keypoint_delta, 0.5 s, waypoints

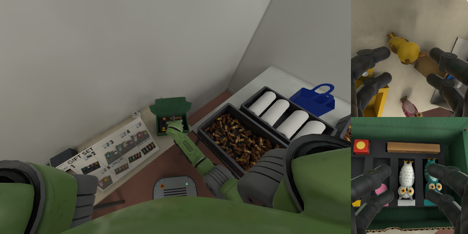R -2 777 430, 1 78 62, 99 -10 12, 42, tips 18 -29 147, 18 29 147, -18 29 147, -18 -29 147. L -649 799 2, 28 87 41, 48 -50 72, 46, tips 18 31 147, 18 -31 146, -18 -31 147, -18 31 147. Base. Head -5 58. Camera 1658, 0 85 53, 100 0 0

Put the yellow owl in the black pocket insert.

R500500500495500499504499501t500500500i500500500m500500500r500500500 L501500501491510485509491513t500488500i500512500m500512500r500488500 B500500500
